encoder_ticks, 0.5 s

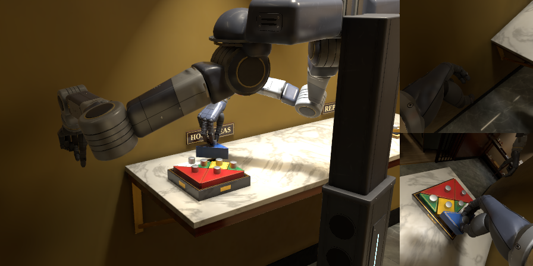R joints 47 48 -66 81 79 -89 -70, 464 -153 124, 0 0 -100, -6 100 0, 15, tips 15 32 124, 24 62 125, 6 63 125, -10 43 56, -22 42 50. L joints 63 71 -88 79 78 -51 -11, 578 307 161, 1 -1 -100, -91 41 -1, 37, tips 15 -20 124, 24 -73 125, 6 -72 125, -10 -41 66, -22 -39 59. Torso joints 697. Base. Camera -447 920 615, 64 -70 -31, -74 -67 -1
2582,2592,1294,2974,2947,1036,1255,15,15,32,124,24,62,125,6,63,125,-10,43,56,-22,42,50,2760,2859,1048,2945,2936,1467,1927,37,15,-20,124,24,-73,125,6,-72,125,-10,-41,66,-22,-39,59,697,0,0,2048

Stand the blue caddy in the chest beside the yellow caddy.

2587,2560,1283,2958,2930,1057,1224,1,15,50,118,22,52,122,5,54,122,-10,43,56,-22,42,50,2760,2859,1048,2945,2936,1467,1927,38,15,-19,124,24,-73,126,6,-72,125,-10,-41,66,-22,-39,59,697,0,0,2048
